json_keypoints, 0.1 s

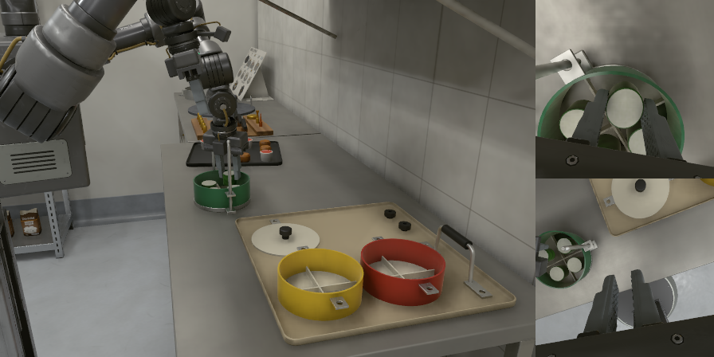R 373 -121 293, 23 -7 -97, -28 -96 0, 16. L 488 73 65, 12 12 -99, 72 -70 0, 35. Base. Camera 133 -1055 484, 36 87 -35, 92 -38 0
{"right": {"points": [345.2, -113.5, 409.1, 378.1, -104.3, 292.7, 368.2, -138.4, 292.7]}, "left": {"points": [473.8, 58.1, 183.7, 507.7, 53.6, 65.5, 468.1, 92.1, 65.5]}, "base": [0.0, 0.0, 0.000]}

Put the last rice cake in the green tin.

{"right": {"points": [344.2, -113.4, 409.3, 377.4, -104.1, 293.0, 367.5, -138.2, 292.9]}, "left": {"points": [472.2, 57.3, 166.8, 506.4, 53.4, 48.6, 467.4, 91.3, 48.6]}, "base": [0.1, 0.0, -0.001]}
